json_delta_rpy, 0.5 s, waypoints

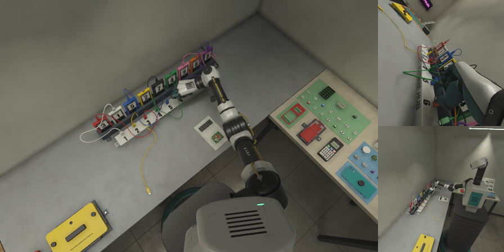R 599 -286 83, 35 38 -85, 21 86 47, 8, tips 18 30 106, 18 64 107, 6 43 74, -10 40 66, -22 39 60. Base. Camera 100 37 1143, 29 -24 -93, -62 -78 1

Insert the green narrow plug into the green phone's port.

{"arm": {"position": {"x": 0.0, "y": 0.0, "z": -2.0}, "rotation": {"roll": -0.1, "pitch": 0.0, "yaw": 0.0}, "grip": 0.05, "thumb": {"thumb_x": 0.0, "thumb_y": 5.0, "thumb_z": 0.0}, "index": {"index_x": 0.0, "index_y": -5.0, "index_z": 0.0}, "middle": {"middle_x": -0.4, "middle_y": -0.2, "middle_z": -0.5}, "ring": {"ring_x": 0.1, "ring_y": 0.1, "ring_z": -0.8}, "little": {"little_x": 0.3, "little_y": 0.0, "little_z": -0.5}}, "base": {"forward": 0.0, "left": -0.1, "turn_left": 0.0}}
